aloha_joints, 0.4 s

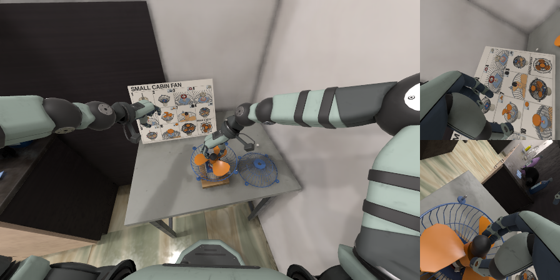R joints 136 16 36 103 -2 -37 -78, 444 -5 161, -1 0 -100, -10 99 0, 31, tips 12 17 104, 20 61 105, 6 61 105, -8 34 55. L joints 165 38 11 121 7 6 -57, 542 225 252, 41 1 -91, -79 50 -35, 31, tips 13 -9 104, 13 -69 105, 5 -37 62, -8 -34 56. Torso joints 670. Base. Camera 132 2 601, 66 1 -75, 2 -100 0
[2.877, 0.666, 0.187, 2.103, 0.120, 0.109, -0.987, 0.38, 0.013, -0.009, 0.104, 0.013, -0.069, 0.105, 0.005, -0.037, 0.062, -0.008, -0.034, 0.056, 2.379, 0.276, 0.624, 1.797, -0.039, -0.640, -1.353, 0.39, 0.012, 0.017, 0.104, 0.020, 0.061, 0.105, 0.006, 0.061, 0.105, -0.008, 0.034, 0.055, 0.670, 0.000, 0.000, 0.000]

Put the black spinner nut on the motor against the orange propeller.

[2.879, 0.666, 0.187, 2.105, 0.120, 0.110, -0.986, 0.38, 0.012, -0.009, 0.104, 0.013, -0.069, 0.105, 0.005, -0.037, 0.062, -0.008, -0.034, 0.056, 2.244, 0.071, 0.562, 1.424, -0.265, -1.250, -1.832, 0.32, 0.012, 0.021, 0.104, 0.020, 0.058, 0.105, 0.006, 0.058, 0.105, -0.008, 0.034, 0.054, 0.670, 0.000, 0.000, 0.000]
